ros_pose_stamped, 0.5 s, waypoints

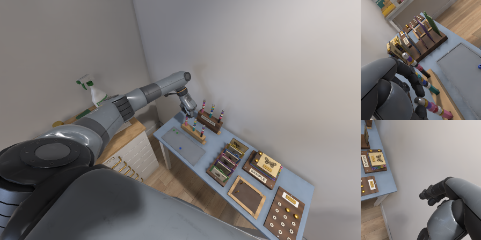R 255 -683 1360, -26 -12 -96, 93 24 -28, 96, tips 17 -13 122, 29 106 123, 6 107 125, -18 107 121. L 598 172 955, 1 1 -100, 36 93 1, 5, tips 17 -31 107, 25 -59 109, 6 -45 63, -14 -43 56. Base. Head 22 53. Camera 121 26 1559, 56 23 -80, 37 -93 0
right_pose: {position: {x: 0.2550, y: -0.6827, z: 1.3604}, orientation: {x: -0.605, y: -0.784, z: 0.125, w: 0.067}}
right_gripper: {position: 0.0960}
right_thumb: {thumb_x: 0.0168, thumb_y: -0.0127, thumb_z: 0.1219}
right_index: {index_x: 0.0291, index_y: 0.1060, index_z: 0.1235}
right_middle: {middle_x: 0.0056, middle_y: 0.1070, middle_z: 0.1246}
right_ring: {ring_x: -0.0180, ring_y: 0.1068, ring_z: 0.1211}
left_pose: {position: {x: 0.5983, y: 0.1716, z: 0.9550}, orientation: {x: 0.181, y: 0.983, z: 0.005, w: 0.003}}
left_gripper: {position: 0.0050}
left_thumb: {thumb_x: 0.0168, thumb_y: -0.0305, thumb_z: 0.1073}
left_index: {index_x: 0.0250, index_y: -0.0591, index_z: 0.1090}
left_middle: {middle_x: 0.0056, middle_y: -0.0449, middle_z: 0.0627}
left_ring: {ring_x: -0.0136, ring_y: -0.0434, ring_z: 0.0565}
base: {forward: 0.0000, left: 0.0000, turn_left: 0.000}
head: {pan: 0.381, tilt: 0.923}

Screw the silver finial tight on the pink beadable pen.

right_pose: {position: {x: 0.2533, y: -0.6810, z: 1.3616}, orientation: {x: -0.605, y: -0.784, z: 0.123, w: 0.064}}
right_index: {index_x: 0.0291, index_y: 0.1059, index_z: 0.1235}
left_pose: {position: {x: 0.5967, y: 0.1768, z: 0.9563}, orientation: {x: -0.331, y: 0.944, z: 0.006, w: 0.004}}
left_gripper: {position: 0.0100}
left_thumb: {thumb_x: 0.0173, thumb_y: -0.0276, thumb_z: 0.1074}
left_index: {index_x: 0.0260, index_y: -0.0648, index_z: 0.1090}
left_middle: {middle_x: 0.0056, middle_y: -0.0440, middle_z: 0.0729}
left_ring: {ring_x: -0.0134, ring_y: -0.0410, ring_z: 0.0652}
base: {forward: 0.0001, left: 0.0000, turn_left: 0.000}
head: {pan: 0.380, tilt: 0.922}
